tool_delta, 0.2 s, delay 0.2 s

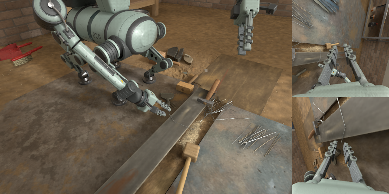R 76 552 586, 65 71 29, -67 71 -22, 22. L 330 236 556, -16 63 -76, -6 -77 -63, 22. Camera 644, -2 62 78, 100 2 0

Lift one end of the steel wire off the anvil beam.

R500502524500500500478 L500500500
